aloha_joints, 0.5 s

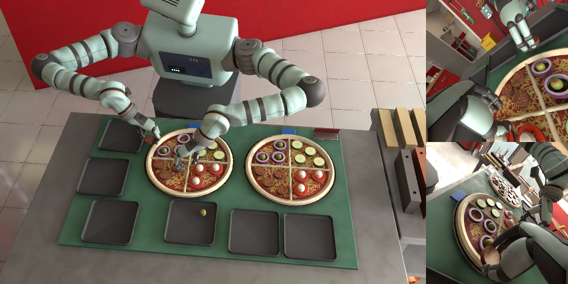R joints 97 65 -66 122 116 -64 13, 450 -48 77, -1 -1 -100, 13 99 -1, 30, tips 12 17 104, 18 60 106, 4 60 105. L joints 107 74 -82 118 105 -54 30, 526 108 77, 0 0 -100, -58 81 0, 26, tips 12 -20 104, 18 -58 105, 3 -58 105. Torso joints 114. Base. Camera 1321 387 1140, -64 -16 -75, -23 97 -1
[1.866, 1.297, -1.427, 2.056, 1.830, -0.938, 0.527, 0.32, 0.012, -0.020, 0.104, 0.018, -0.058, 0.105, 0.003, -0.058, 0.105, 1.685, 1.136, -1.148, 2.134, 2.026, -1.124, 0.229, 0.38, 0.012, 0.017, 0.104, 0.018, 0.060, 0.106, 0.004, 0.060, 0.105, 0.114, 0.000, 0.000, 0.000]

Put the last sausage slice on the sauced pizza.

[1.831, 1.269, -1.427, 1.778, 1.872, -0.955, 0.458, 0.32, 0.013, -0.020, 0.104, 0.018, -0.059, 0.105, 0.003, -0.058, 0.105, 1.829, 0.836, -1.279, 1.845, 1.711, -1.115, 0.713, 0.20, 0.013, 0.021, 0.104, 0.018, 0.058, 0.105, 0.004, 0.058, 0.105, 0.114, 0.000, 0.000, 0.000]
